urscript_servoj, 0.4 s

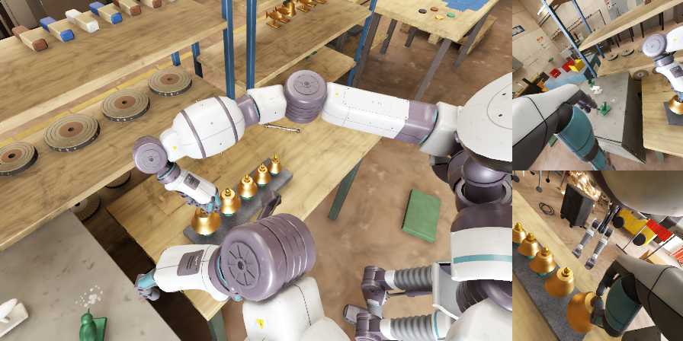R joints 122 0 -104 51 -49 107 52, 750 105 179, 1 -2 -100, -100 2 -1, 0, tips 24 43 133, 27 71 136, 9 56 78. L joints 107 75 -43 123 75 -102 54, 593 398 438, 0 -1 -100, -97 -24 0, 119, tips 21 14 152, 30 -130 154, 6 -130 154. Torso joints 436. Base. Camera 445 544 992, 20 -61 -77, -94 -34 3
servoj([2.1358, 0.0051, -1.8130, 0.8820, -0.8622, 1.8642, 0.9142]) # right
rq_move(255) # right
set_thumb([0.024, 0.043, 0.133]) # right
set_index([0.027, 0.071, 0.136]) # right
set_middle([0.009, 0.056, 0.078]) # right
servoj([1.8617, 1.3008, -0.7483, 2.1465, 1.3105, -1.7884, 0.9351]) # left
rq_move(0) # left
set_thumb([0.021, 0.014, 0.152]) # left
set_index([0.030, -0.130, 0.154]) # left
set_middle([0.006, -0.130, 0.154]) # left
set_torso([0.436])
set_base([0.000, 0.000, 0.0000])

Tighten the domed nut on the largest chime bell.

servoj([2.1430, 0.2382, -1.7878, 1.1620, -0.7555, 1.3309, 1.6616]) # right
set_thumb([0.025, 0.051, 0.129]) # right
set_index([0.029, 0.061, 0.131]) # right
servoj([1.8602, 1.3020, -0.7487, 2.1445, 1.3104, -1.7866, 0.9331]) # left
set_base([0.000, 0.000, 0.0003])
